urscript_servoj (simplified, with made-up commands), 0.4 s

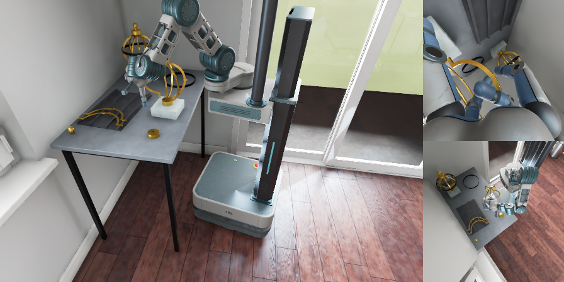R joints -67 5 33 118 73 36 72, 468 219 965, 51 -70 -50, 30 -40 87, 84, tips 0 -126 136, 16 0 157, 0 -23 99, -15 0 157. Torso joints 568. Base. Camera -201 1130 1457, 26 -74 -62, -94 -34 2
servoj([-1.1690, 0.0814, 0.5701, 2.0532, 1.2696, 0.6236, 1.2642])
rq_move(122)
set_thumb([0.000, -0.126, 0.136])
set_index([0.016, 0.000, 0.157])
set_middle([0.000, -0.023, 0.099])
set_ring([-0.015, 0.000, 0.157])
set_torso([0.568])
set_base([0.000, 0.000, 0.0000])

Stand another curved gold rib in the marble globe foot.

servoj([-1.2445, 0.1787, 0.5614, 2.1326, 1.2083, 0.5835, 1.3452])
set_index([0.003, 0.000, 0.150])
set_ring([-0.002, 0.000, 0.150])
set_base([0.000, 0.000, -0.0001])
